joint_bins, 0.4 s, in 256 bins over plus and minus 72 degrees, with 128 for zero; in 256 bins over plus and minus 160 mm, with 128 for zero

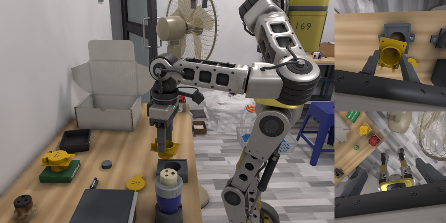R joints 126 21 -89 99 -54 97 -99, 340 -30 434, 0 0 -100, 0 -100 0, 110. L joints -48 48 49 114 63 -94 3, 200 514 95, 0 -1 -100, -21 98 -1, 47. Torso joints 474. Base. Camera -103 1046 449, 45 -80 -39, -87 -48 0

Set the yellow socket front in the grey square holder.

128 128 128 128 128 128 128 255 126 121 130 127 124 130 143 96 128 128 128 128
